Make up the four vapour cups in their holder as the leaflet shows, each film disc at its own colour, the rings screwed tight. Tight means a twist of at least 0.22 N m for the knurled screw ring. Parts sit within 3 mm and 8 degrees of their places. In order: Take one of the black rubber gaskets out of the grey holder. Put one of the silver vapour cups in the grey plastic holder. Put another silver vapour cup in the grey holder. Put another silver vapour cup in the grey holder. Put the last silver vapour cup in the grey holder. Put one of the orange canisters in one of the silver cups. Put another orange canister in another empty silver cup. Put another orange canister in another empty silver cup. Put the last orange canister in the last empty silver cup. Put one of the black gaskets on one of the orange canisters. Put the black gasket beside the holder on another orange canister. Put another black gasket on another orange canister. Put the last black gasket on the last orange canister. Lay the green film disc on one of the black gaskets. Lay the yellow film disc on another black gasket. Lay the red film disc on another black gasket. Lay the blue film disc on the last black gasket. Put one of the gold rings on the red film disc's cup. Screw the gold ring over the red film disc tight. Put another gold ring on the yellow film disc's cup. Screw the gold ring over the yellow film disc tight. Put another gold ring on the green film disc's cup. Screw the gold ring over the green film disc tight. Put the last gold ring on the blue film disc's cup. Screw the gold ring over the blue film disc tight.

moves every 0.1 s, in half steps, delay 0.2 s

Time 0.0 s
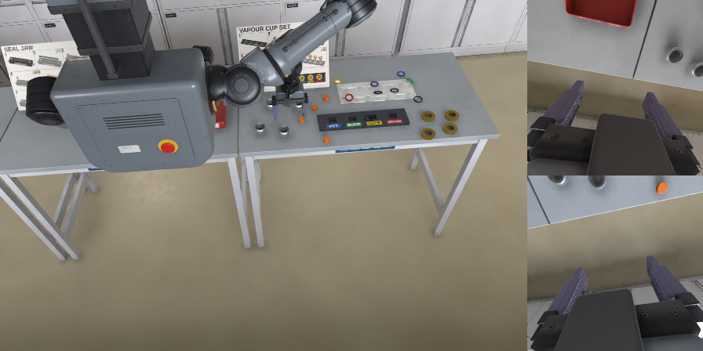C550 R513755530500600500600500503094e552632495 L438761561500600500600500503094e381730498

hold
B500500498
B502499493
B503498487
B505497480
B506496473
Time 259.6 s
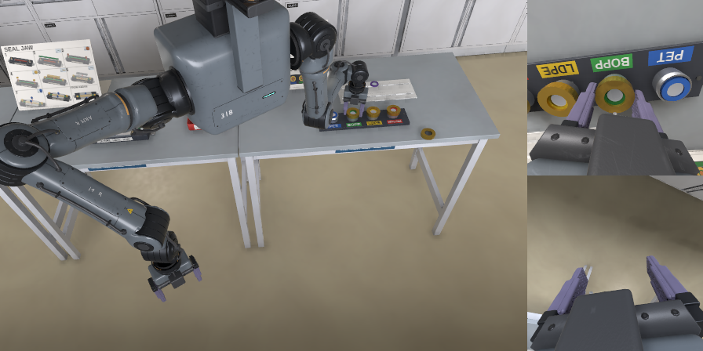C550 R432755369500600500414500448094e382632380 L584807587500600500407500537057e537745522

L500500500500576498500
L500500500500534500500
L502500500500508500500
hold
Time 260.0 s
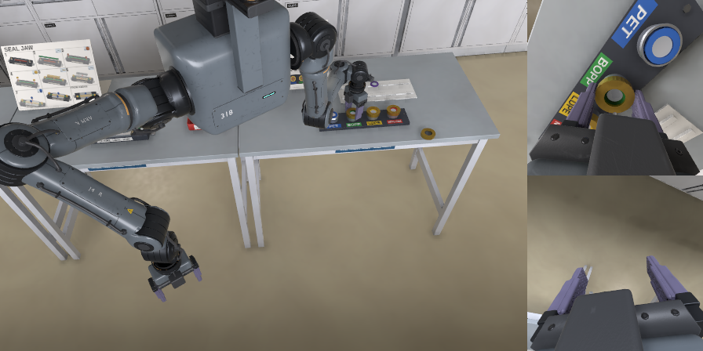C550 R432755369500600500414500448094e382632380 L584807587500600500454500589057e537745523

L502500500500500500514
L502500500500500500511
hold
hold
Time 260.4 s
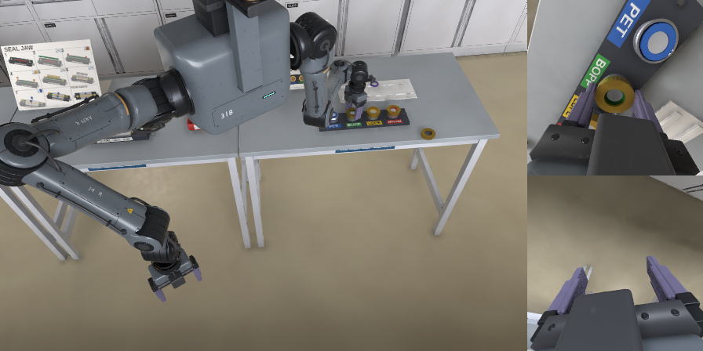C550 R432755369500600500414500448094e382632380 L584807587499600500457500590057e538745523

hold
L498500500500472500500
L498500500500430500500
L500500500500404500500
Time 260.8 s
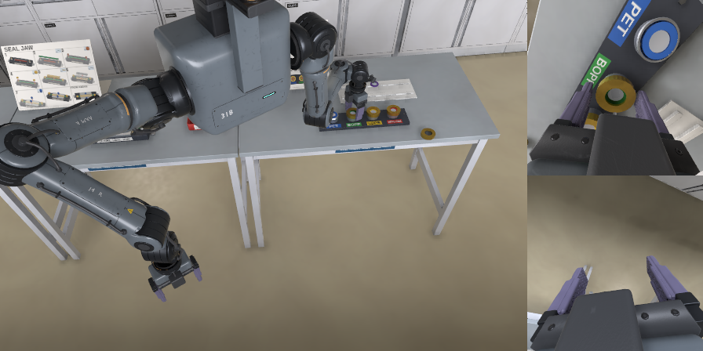C550 R432755369500600500414500448094e382632380 L584807587500600500457500590068e538745523

L500500500500398500500
L500500500500398500500
L500500500502398500500
L500500498502398500500
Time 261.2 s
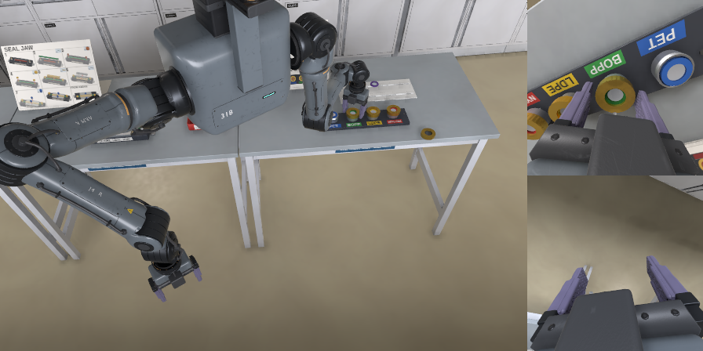C550 R432755369500600500414500448094e382632380 L584807587500600499412500547068e537746519

L500500500500398500500
L500500500500398500500
L500500500500400502500
L500500500500398502500
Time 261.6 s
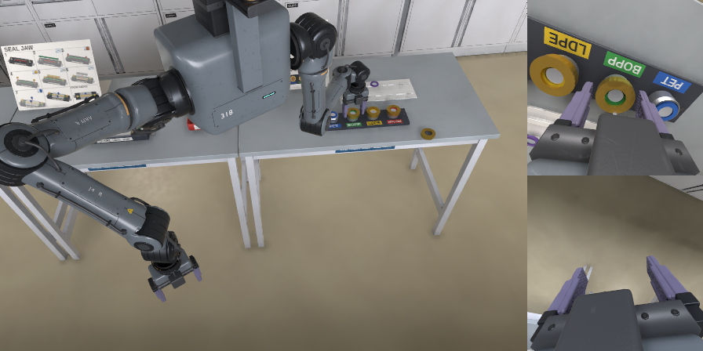C550 R432755369500600500414500448094e382632380 L584807587500600499408500461068e534746514

L500500500502398500500
L500500500502398500500
L498500500500398500500
L500500502500398500500
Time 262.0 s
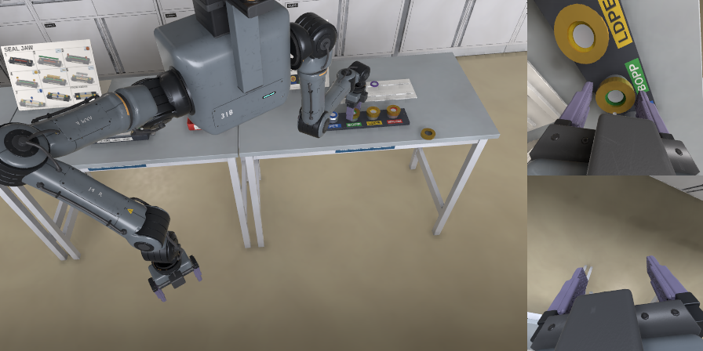C550 R432755369500600500414500448094e382632380 L584807587500600500453500412068e532746513

L500500500500398500500
L500500498500398500500
L500500500500398500500
L500500500500398500500
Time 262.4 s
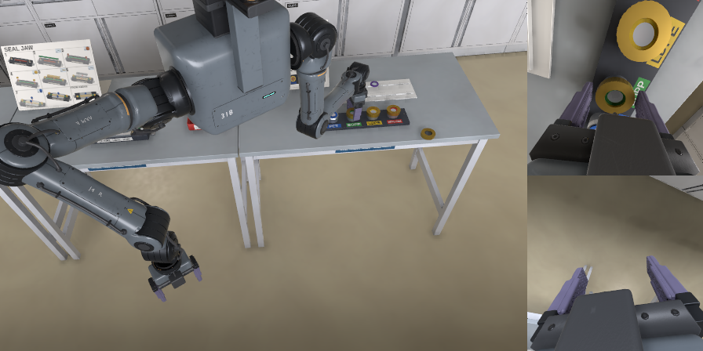C550 R432755369500600500414500448094e382632380 L584807587500600500530500404068e532746513

L500500500500398500500
L500500500500398500500
L500500502500398500500
L500500502498400500500
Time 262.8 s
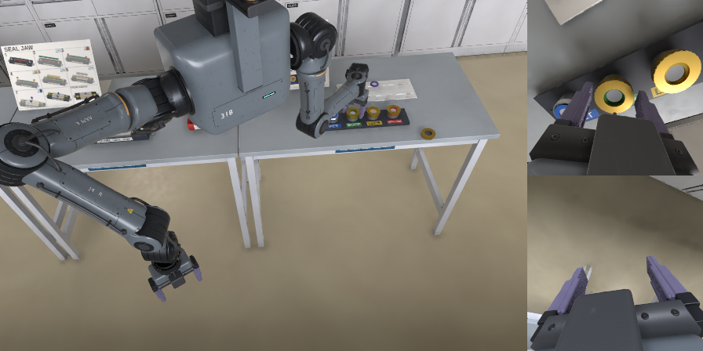C550 R432755369500600500414500448094e382632380 L584807587500600500588500453068e532746514

L500500500498400500500e516496523
L502500500500398502500
L502500500500398502500
L498500500500398500500
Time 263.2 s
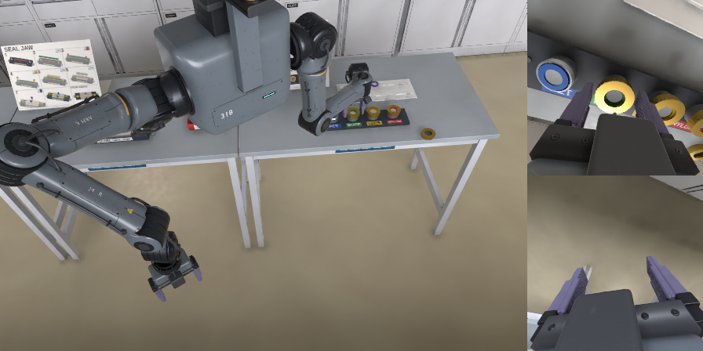C550 R432755369500600500414500448094e382632380 L584807587501600500596500529068e535746517

L498500500500398500500e511498509
L500500500500398500500e505498508
L500500500500398500500e500500504
L502500500500398500500e498498502
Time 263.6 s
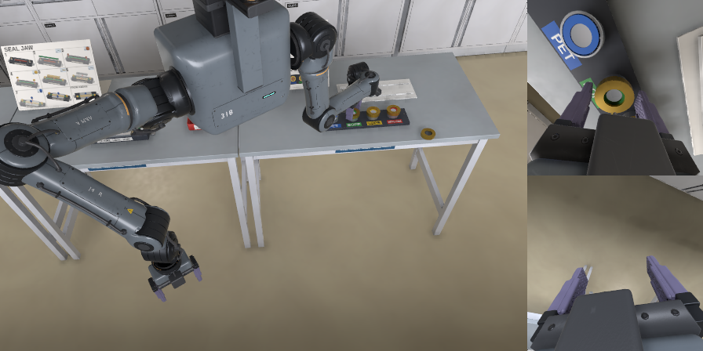C550 R432755369500600500414500448094e382632380 L584807587500600500547500588068e538746520

L500500498500398500500e498498500
L500500500500424500500
L500500500500466500500e498500498
hold
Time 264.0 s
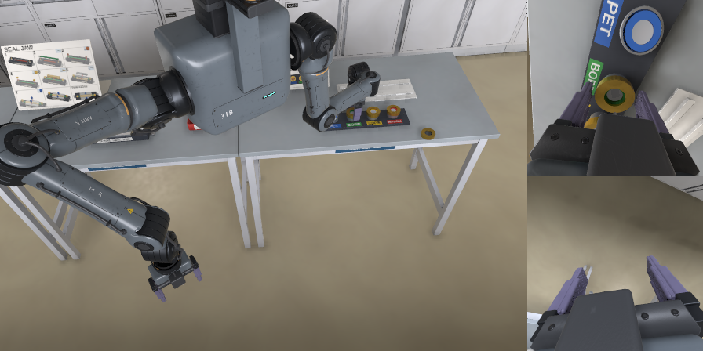C550 R432755369500600500414500448094e382632380 L584807587500600500471500596068e539745521

hold
L500500500500502500478
hold
hold
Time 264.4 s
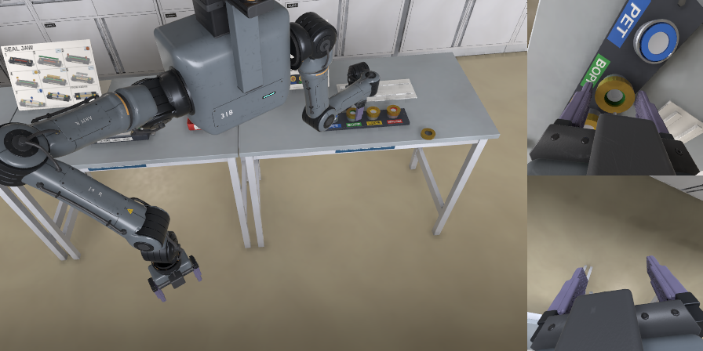C550 R432755369500600500414500448094e382632380 L584807587500600500457500590068e538745521

hold
hold
hold
hold
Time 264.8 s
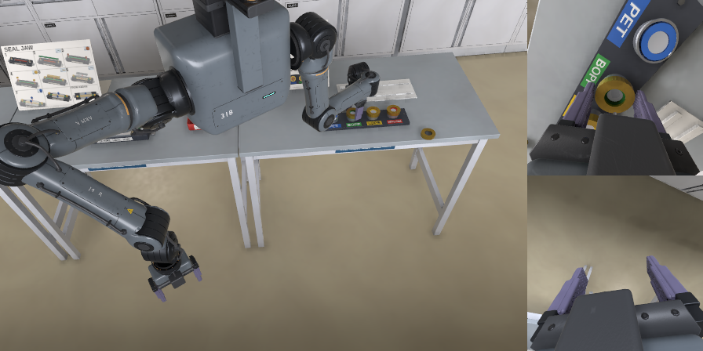C550 R432755369500600500414500448094e382632380 L584807587500600500458500591057e538745521

L500500500500526500500
L500500500500568500500
L500500500500594500500
L500500500500602500500
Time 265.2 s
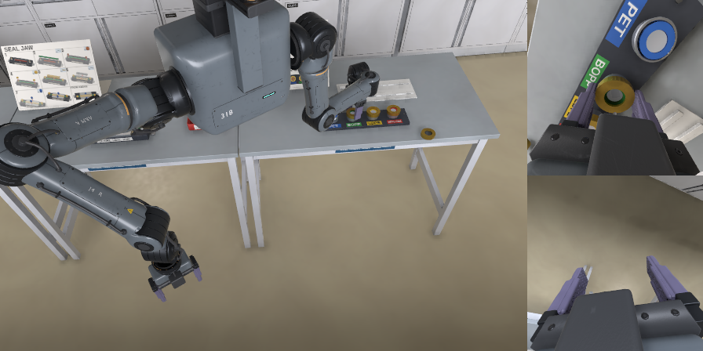C550 R432755369500600500414500448094e382632380 L584807587500600500465500594057e538746521

L500500500500602500500
L500500500500602500500
L500500500500600500500
L500500502500600500500
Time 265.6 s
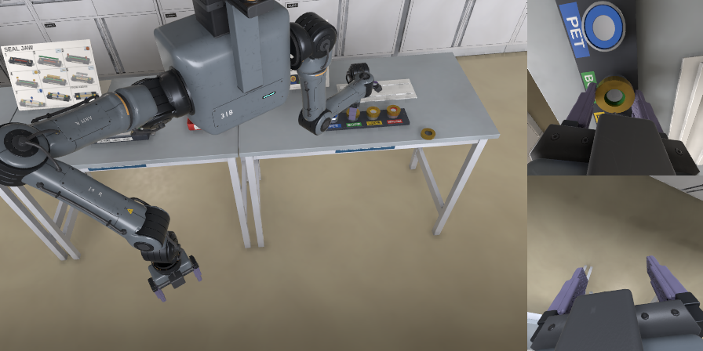C550 R432755369500600500414500448094e382632380 L584807587500600500538500593057e534746517

L500500502500602500500
L502500502500602500500
L502500502500600500500
L502500502502600500500
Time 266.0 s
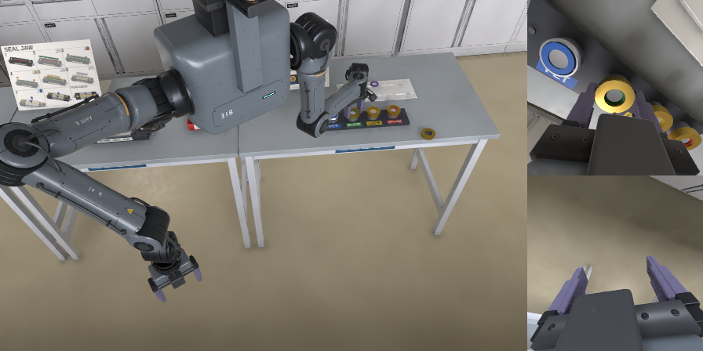C550 R432755369500600500414500448094e382632380 L584807587500600500592500539057e532746514

L502500502502600500500
L502500502500602500500
L502500502500602500500
L502500502500600498500
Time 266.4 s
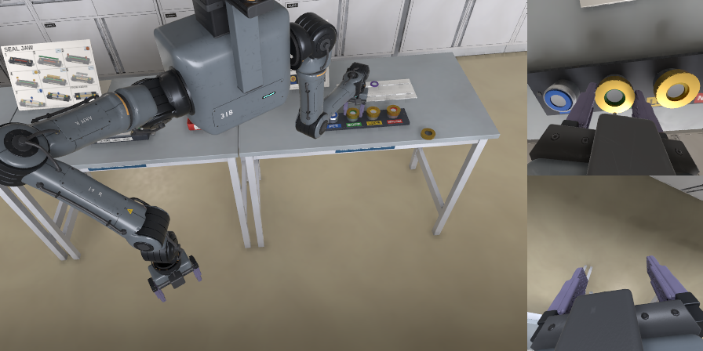C550 R432755369500600500414500448094e382632380 L584807587500600500593500464057e532746513

L502500500500600498500
L502500500500600500500
L502500500500602500500
L502500502500602500500
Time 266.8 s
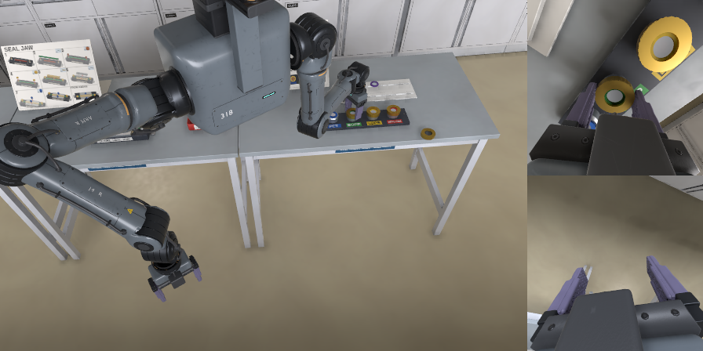C550 R432755369500600500414500448094e382632380 L584807587500600500541500409057e532746513

L502500500500600498500
L502500500500600498500
L502500500500602500500
L502500500500602500500
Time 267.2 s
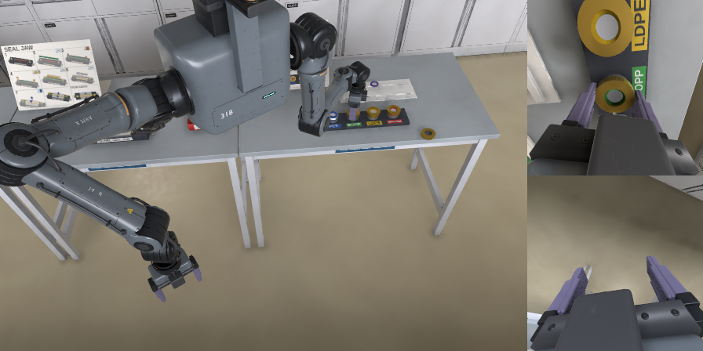C550 R432755369500600500414500448094e382632380 L584807587500600500466500406057e534746515

L502500500500600500500
L502500500500600500500
L502500500500602500500
L502500500500602498500e504496518
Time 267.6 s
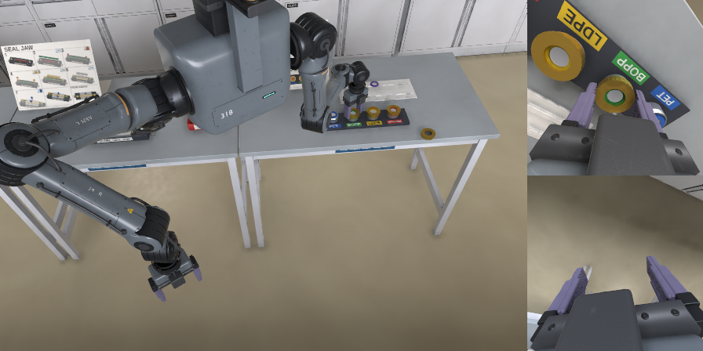C550 R432755369500600500414500448094e382632380 L584807587500600500410500457057e536746518

L502500500500584498500e501498508
L502500500500560500500
L502500502500538498500
hold
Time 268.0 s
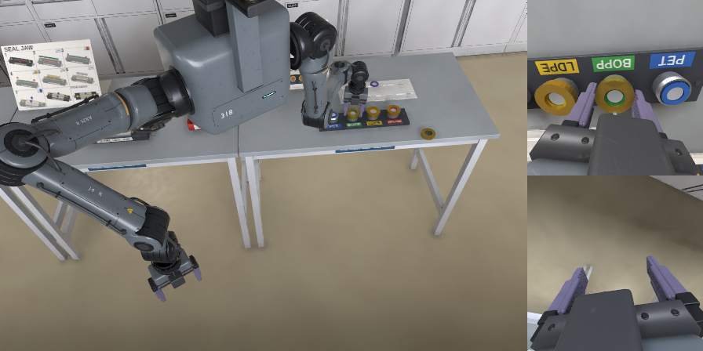C550 R432755369500600500414500448094e382632380 L584807587499600500404499527056e537745522

hold
L502500500500508500500e497502494
L502500500500526500500e497502492
L502500500500542500500
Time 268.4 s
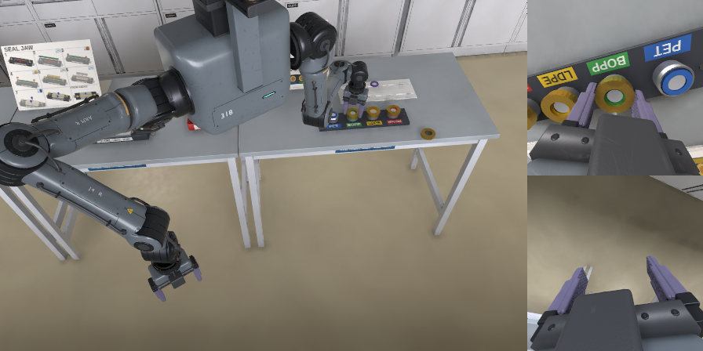C550 R432755369500600500414500448094e382632380 L584807587500600500409500541056e537745523

L500500500500540498500e498500500
L500500498500526498500
L500500498500514500500
hold
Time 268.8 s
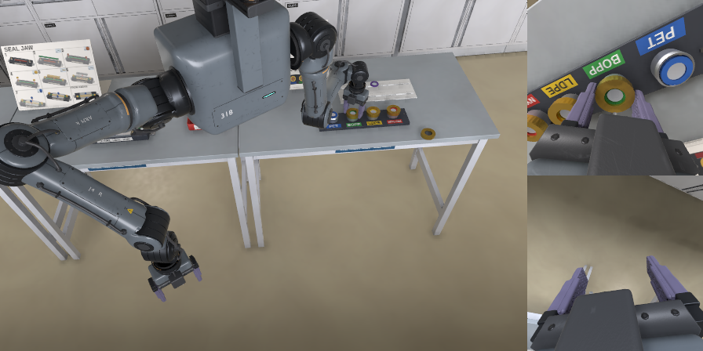C550 R432755369500600500414500448094e382632380 L584807587500600500419500559057e537745522

hold
L500500500500502500514
L500500500500502500511
hold
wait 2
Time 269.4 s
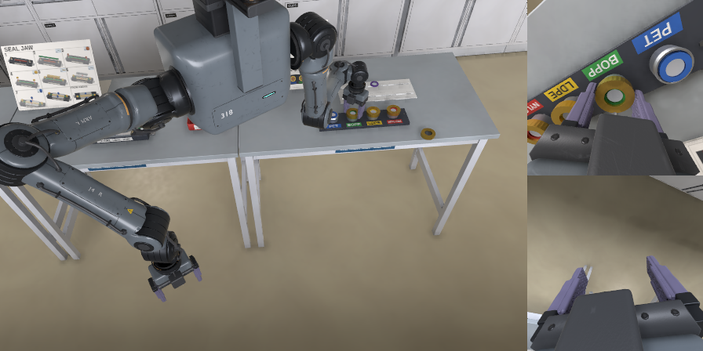C550 R432755369500600500414500448094e382632380 L584807587500600500422500563057e537745522

L500500500500502500500
hold
hold
L502478500500476500500
L508456497500450500500
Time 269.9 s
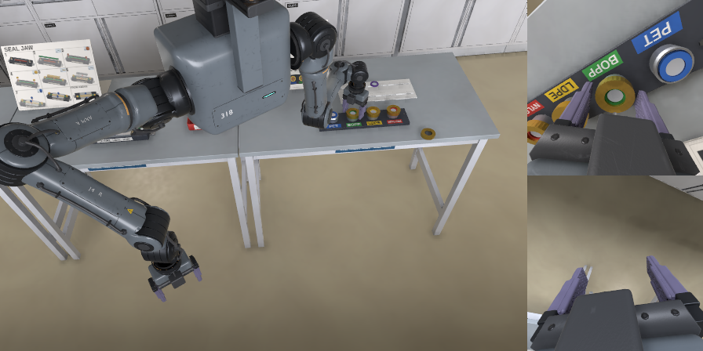C550 R432755369500600500414500448094e382632380 L584807587500600500423500564068e537745522

L539450484500428500500
L568458473500414500500
L589476465500408502500
L599492460500406502500
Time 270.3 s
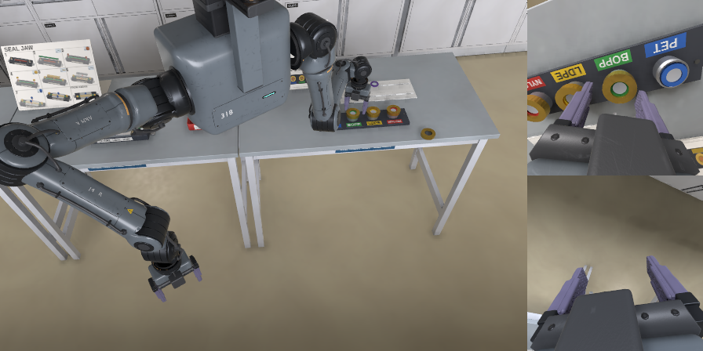C550 R432755369500600500414500448094e382632380 L587800585500600500406500535068e544745516

L600498458500406500500
L602500458500406498500
L602500458500406498500
L600500458500408500500
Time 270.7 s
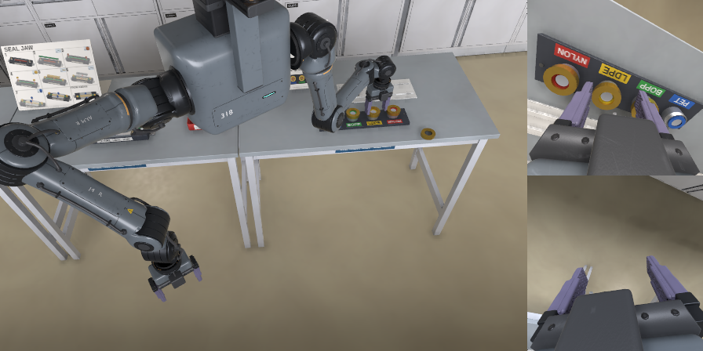C550 R432755369500600500414500448094e382632380 L611797576500600500410499457068e547744519

L601502460500408500500
L601502460500406500500
L602508458502406500500
L598514458502408498500
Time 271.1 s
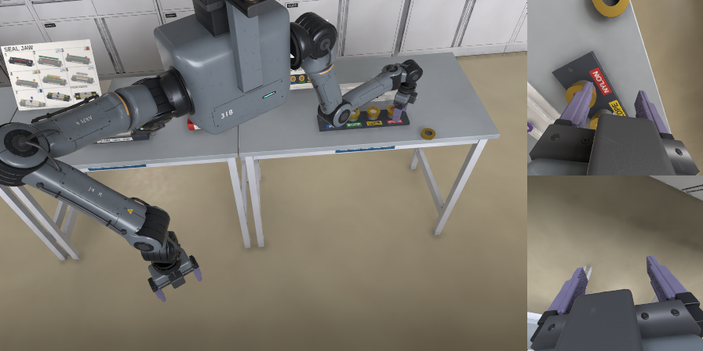C550 R432755369500600500414500448094e382632380 L631797569499600499452499412068e554742523

L589526463500408498500
L576538471500408498500
L548540481500422500500
L523534490500440500500
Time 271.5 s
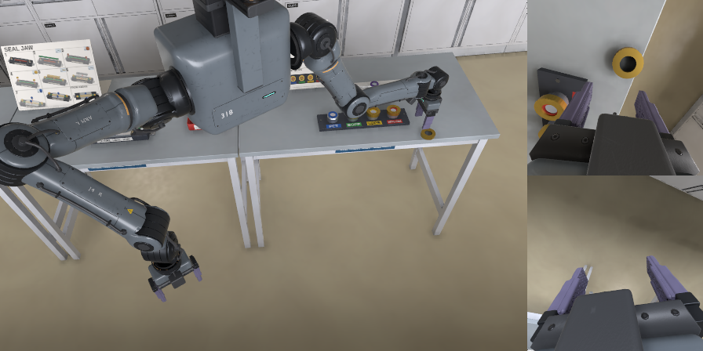C550 R432755369500600500414500448094e382632380 L652801560499600500521500402068e569735526

L506522495500468498500
L502508498500490498500
hold
hold
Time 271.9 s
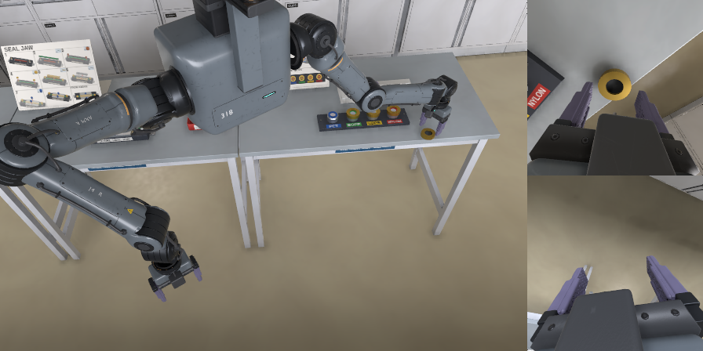C550 R432755369500600500414500448094e382632380 L659808558500600500562500421068e579729524

L500518500
L498538502
L500536502
L502526500
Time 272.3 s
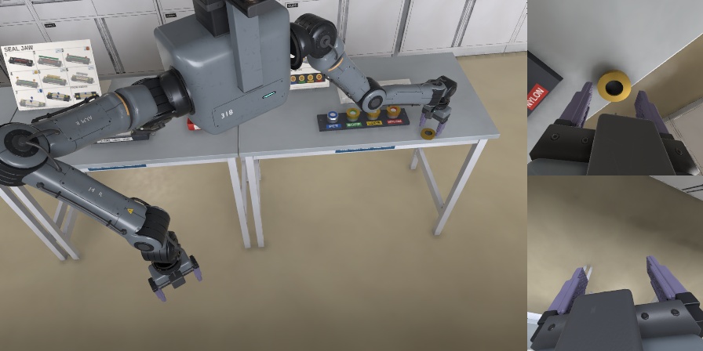C550 R432755369500600500414500448094e382632380 L659810558500600500562500422068e580729524

L500514500
hold
hold
hold
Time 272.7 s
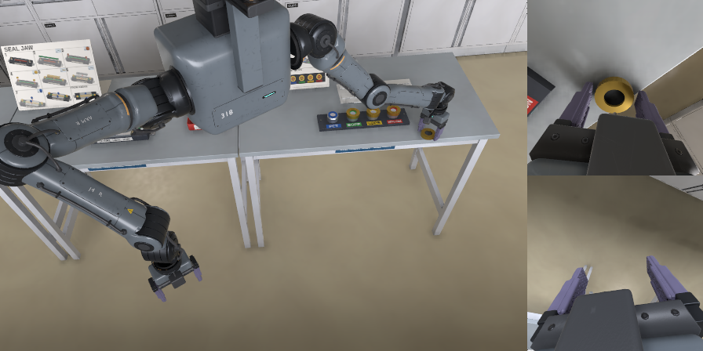C550 R432755369500600500414500448094e382632380 L659816558500600499562500422068e582727525

L500500500502500500483
L500500500
L500500500500500500500
hold
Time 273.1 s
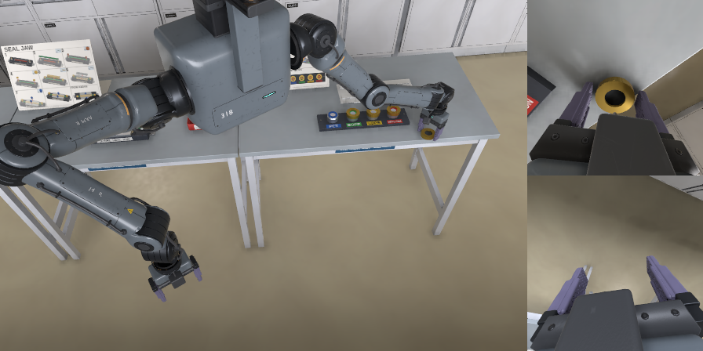C550 R432755369500600500414500448094e382632380 L659816558500600500562500422068e582727525

hold
hold
L500498500500496500500
L498480502500474500493
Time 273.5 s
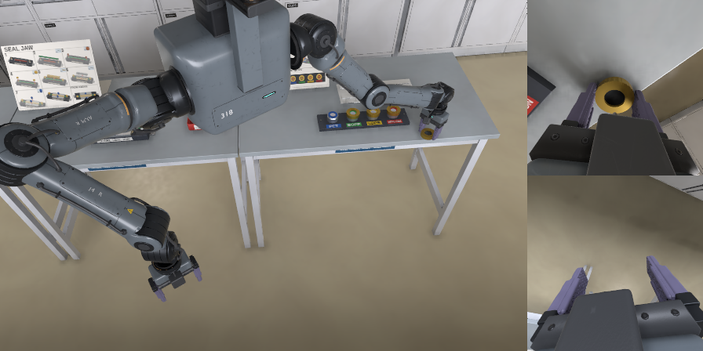C550 R432755369500600500414500448094e382632380 L659816558500600500562500422056e582727525

L493460509500450500500
L480446526500426500500
L464440546500408500500
L452450561500402500500
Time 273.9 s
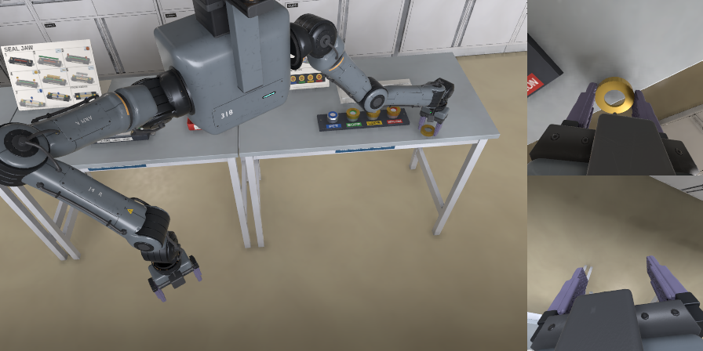C550 R432755369500600500414500448094e382632380 L658810560500600500581500441056e580729524

L446468569500402502500
L443482576500400502500
L441486578500400500500
L439494578500400502500
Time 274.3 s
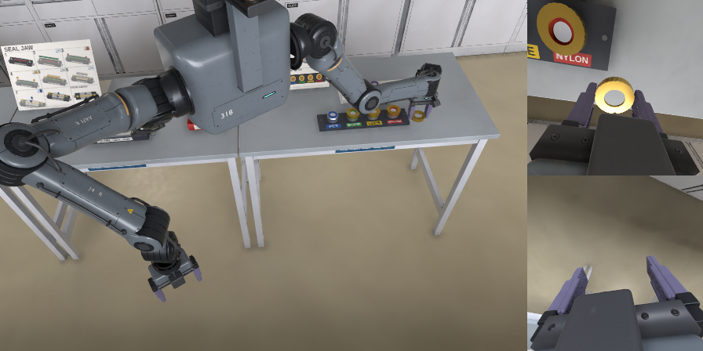C550 R432755369500600500414500448094e382632380 L647801573501600500599499511056e576731525

L439498576500400502500
L445498572500400500500
L450500565500404500500
L461500550500418502500
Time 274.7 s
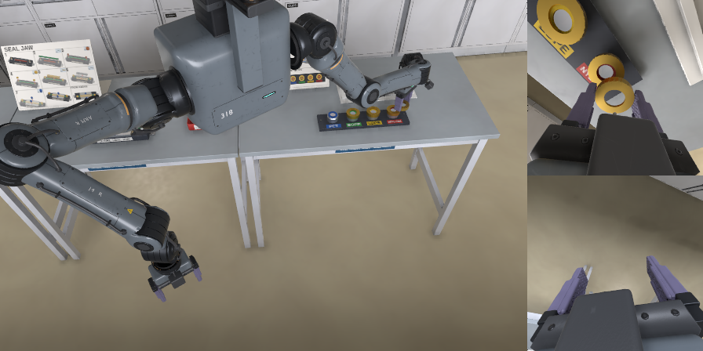C550 R432755369500600500414500448094e382632380 L633799589501600500564499577056e576730531

L473498535500436502500
L488498519500464502500
L497500506
hold
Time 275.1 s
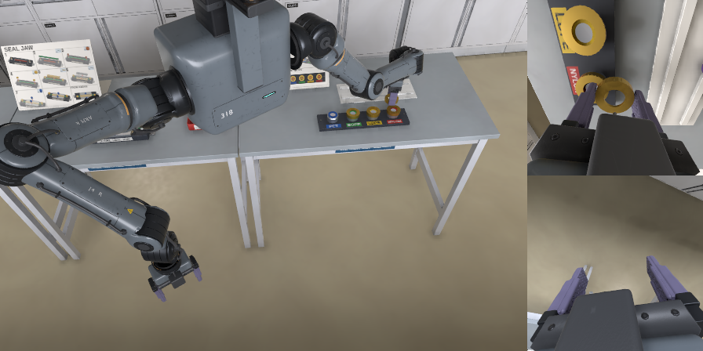C550 R432755369500600500414500448094e382632380 L626800598501600500513500599056e580726535

L500500500502500500500
hold
L500498500500500500500
hold
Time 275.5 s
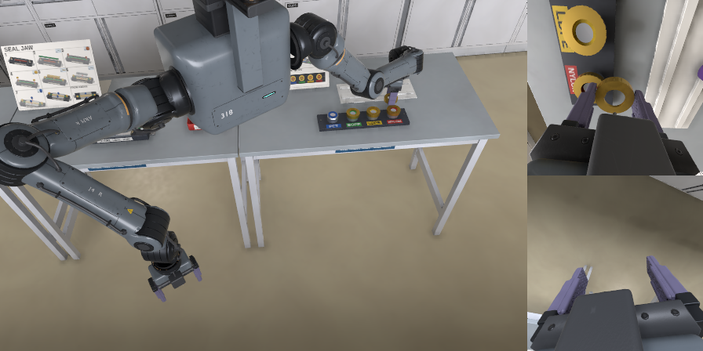C550 R432755369500600500414500448094e382632380 L625800599501600500511499599056e580725535

hold
B498494500
B494483500
B490470501
B487459501
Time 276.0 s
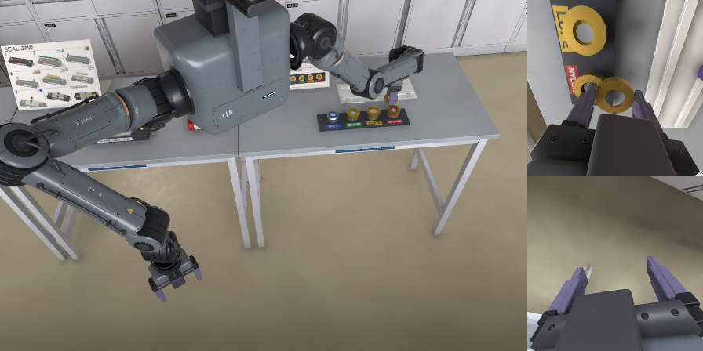C550 R432755369500600500414500448094e381632379 L625799599501600500511500599056e579725535

B484451501
B482445501
B481442502
B481440502
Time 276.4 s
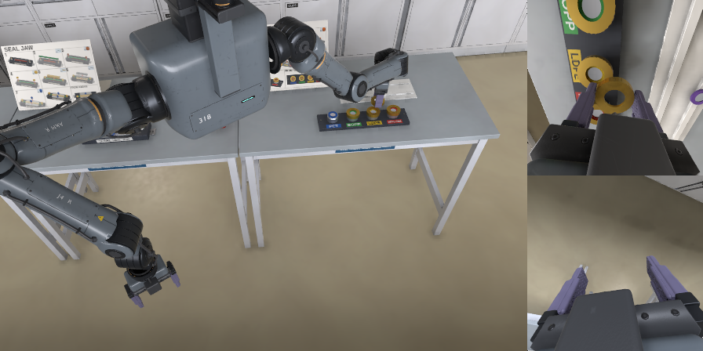C550 R415755365500600500415500448094e364632375 L608799595501600500511500599056e562725531

B481442502
L502500500 B482447501
B485454501
B488462501
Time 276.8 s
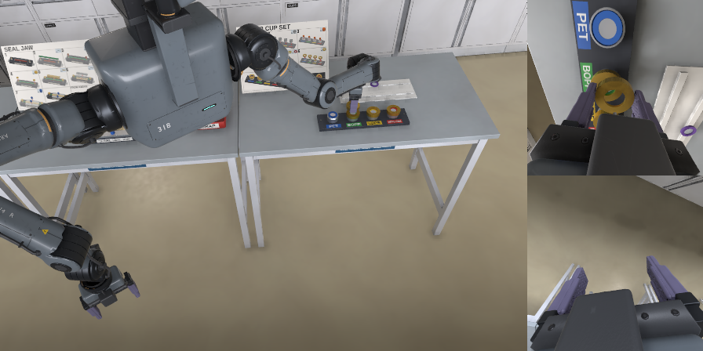C550 R388755358500600500415500448094e338632368 L580800589500600500511500599056e535725526

B491472501
B495484500
hold
hold
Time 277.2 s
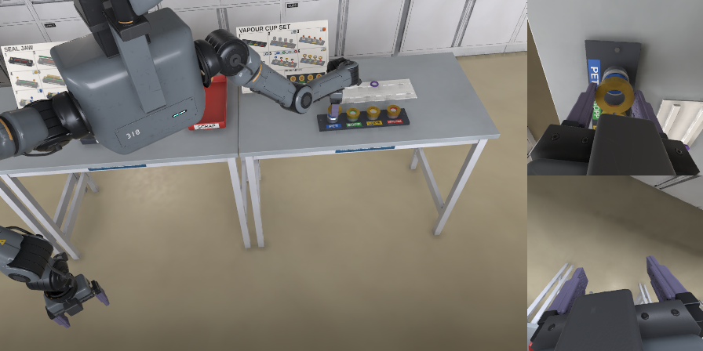C550 R371755353500600500415500447094e320632364 L561800586500600500510500599056e517725522

hold
hold
hold
hold
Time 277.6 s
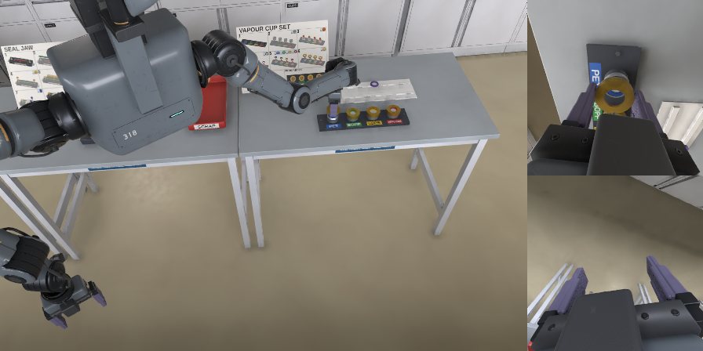C550 R370755353500600500415500447094e319632364 L561799585501600500510500599056e516725521

hold
L502504502
L504510504
L504516504
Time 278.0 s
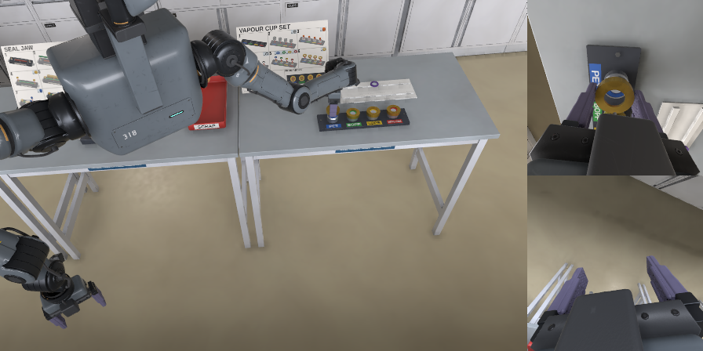C550 R370755353500600500415500447094e319632364 L561800585500600500510500599056e516725521

L502522502
L500522500
L500518500
L500510500
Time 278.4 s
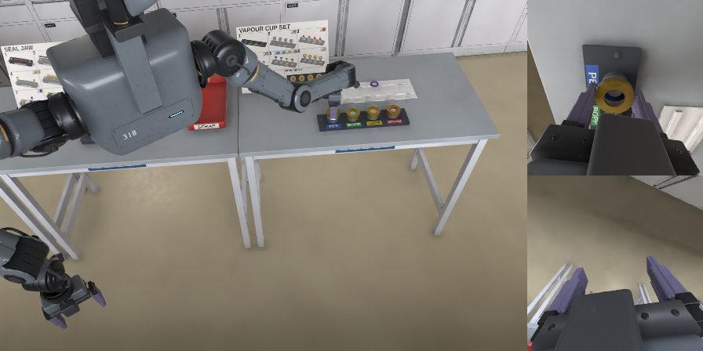C550 R370755353500600500415500447094e319632364 L561804586500600500510500599056e517724522

L500504500
hold
L500502500
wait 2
L500502500500544500490
L500502500500588500500
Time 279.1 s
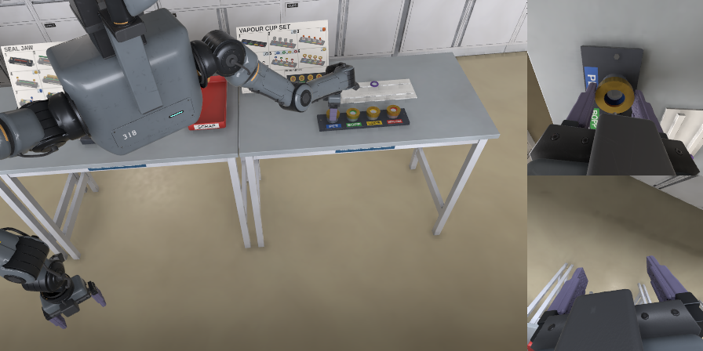C550 R370755353500600500415500447094e319632364 L561806586500600500510500599056e517724522

L500502500502604500500
L500502500502606500500
L500502500500606500500
L500502500500606500500
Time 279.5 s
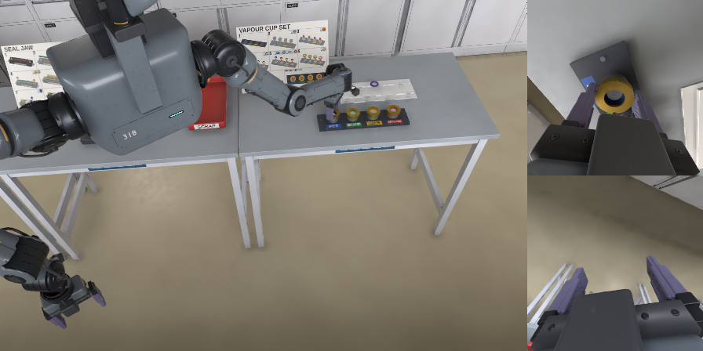C550 R370755353500600500415500447094e319632364 L562806586500600500559500581056e512728521

L500502500502606500500
L500502498502606500500
L500502498500604500500
L498502500500604500500
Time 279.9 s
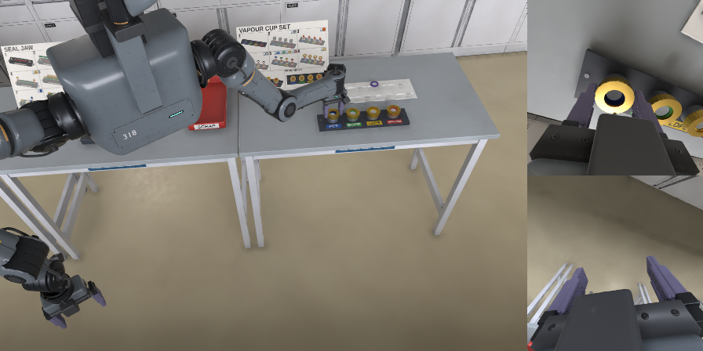C550 R370755353500600500415500447094e319632364 L562806586501600500599499513056e504733522

L498502500500604500500
L498502500502604500500
L498502500502604500500
L498504500500604500500
